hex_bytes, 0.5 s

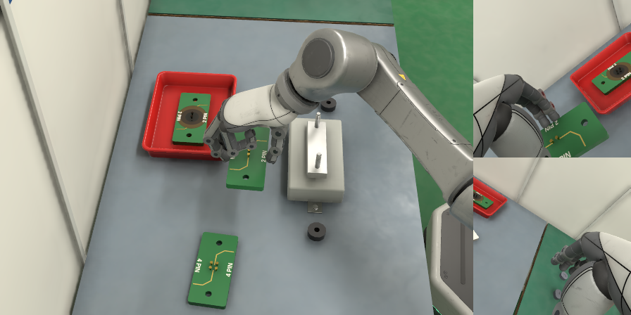R 285 659 1119, 0 100 0, -98 0 21, 104, tips 9 -10 133, 25 112 135, 7 113 135, -11 113 131. L 18 767 682, -2 100 0, 99 2 -11, 52, tips 13 -14 134, 25 -82 136, 7 -82 135, -12 -47 60. Camera 883, 0 75 66, 100 0 0

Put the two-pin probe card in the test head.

800800800800800800000800800800800800800800800800800800800B4EC4D80880D80879AA49800800800800800800800800800800800800
